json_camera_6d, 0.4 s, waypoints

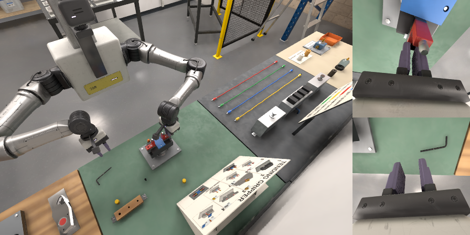R -328 146 745, 24 74 63, -70 58 -42, 28. L -33 74 856, 0 59 81, -70 -58 42, 8. Base. Camera 868, 0 -59 -81
{"right": {"position": [-0.328, 0.146, 0.745], "rotation": [0.674, 0.341, -0.655, -0.699, 0.580, -0.418], "gripper": 0.028}, "left": {"position": [-0.033, 0.074, 0.856], "rotation": [-0.717, 0.566, -0.407, -0.698, -0.580, 0.421], "gripper": 0.008}, "base": [0.000, 0.000, 0.000]}

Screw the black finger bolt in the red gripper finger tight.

{"right": {"position": [-0.328, 0.146, 0.745], "rotation": [0.683, 0.334, -0.650, -0.690, 0.589, -0.421], "gripper": 0.028}, "left": {"position": [-0.030, 0.083, 0.850], "rotation": [-0.979, -0.165, 0.123, 0.206, -0.795, 0.570], "gripper": 0.000}, "base": [0.000, 0.001, 0.001]}
